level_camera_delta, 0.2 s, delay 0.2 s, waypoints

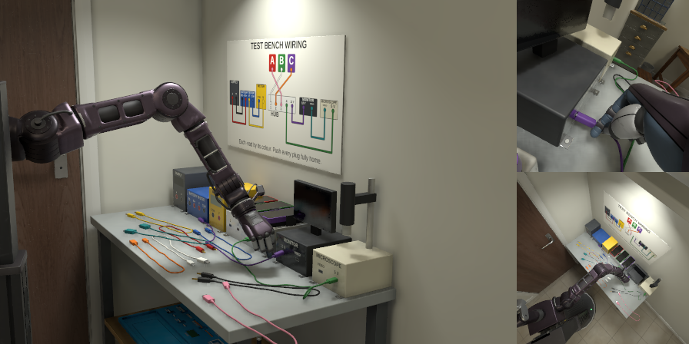R 32 484 1435, 27 95 15, 50 0 -87, 0, tips 6 44 102, 17 29 99, 5 38 58, -8 34 52, -17 33 47. Base. Camera 523, 0 19 98, 100 0 0

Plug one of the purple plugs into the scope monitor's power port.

R504500501500505500501t510521489i503487491m500500498r500500498l500500498 B500500500
